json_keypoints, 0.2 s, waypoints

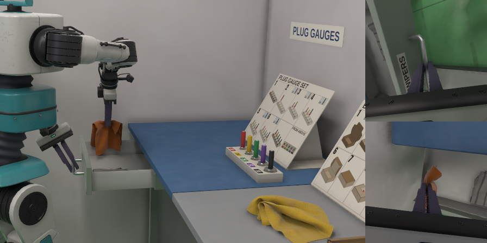R 579 108 860, 19 22 -96, -62 -73 -29, 4. L 368 84 723, 36 -31 -88, -68 56 -48, 12. Base. Camera -884 -1308 1350, 79 56 -23, 59 -81 3
{"right": {"points": [556.7, 81.3, 975.2, 586.3, 116.9, 863.8, 571.6, 99.6, 856.9]}, "left": {"points": [324.6, 121.1, 829.0, 357.6, 93.3, 715.9, 379.1, 75.6, 731.0]}, "base": [0.0, 0.0, 0.000]}

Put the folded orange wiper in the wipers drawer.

{"right": {"points": [555.3, 80.6, 966.9, 584.2, 114.7, 855.1, 571.9, 100.1, 849.3]}, "left": {"points": [324.2, 121.9, 831.7, 361.6, 90.6, 721.6, 375.1, 79.4, 731.2]}, "base": [0.2, -0.1, 0.000]}
